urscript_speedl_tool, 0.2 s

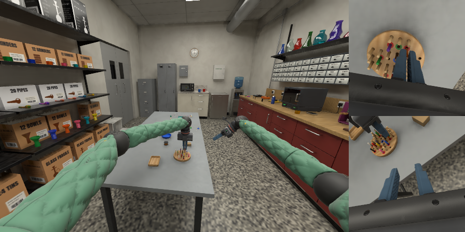R 298 430 861, -70 67 23, 48 21 85, 30. L 79 521 880, 0 100 0, 99 0 -17, 4. Camera 576, 0 29 96, 100 0 0

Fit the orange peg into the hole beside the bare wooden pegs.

speedl(in_tool([0.000, 0.000, 0.000, 0.00, 0.00, 0.00]), a=5) # right
rq_move(186) # right
speedl(in_tool([-0.001, -0.001, 0.017, 0.00, 0.00, 0.00]), a=5) # left
rq_move(254) # left
